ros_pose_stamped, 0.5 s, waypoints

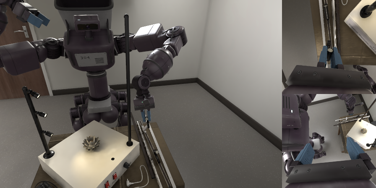R 448 -184 538, 3 78 -63, 100 -2 2, 94. L 750 261 127, 35 9 -93, -23 -96 -18, 14. Camera 1383 107 599, -87 17 -46, 20 98 0
right_pose: {position: {x: 0.4475, y: -0.1845, z: 0.5378}, orientation: {x: -0.642, y: -0.634, z: -0.313, w: 0.295}}
right_gripper: {position: 0.0940}
left_pose: {position: {x: 0.7501, y: 0.2615, z: 0.1268}, orientation: {x: -0.975, y: 0.128, z: -0.169, w: 0.068}}
left_gripper: {position: 0.0139}

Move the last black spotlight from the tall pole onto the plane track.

right_pose: {position: {x: 0.4478, y: -0.1842, z: 0.5377}, orientation: {x: -0.642, y: -0.634, z: -0.313, w: 0.295}}
left_pose: {position: {x: 0.8006, y: 0.2691, z: 0.0854}, orientation: {x: -0.971, y: 0.009, z: -0.239, w: 0.005}}
left_gripper: {position: 0.0094}
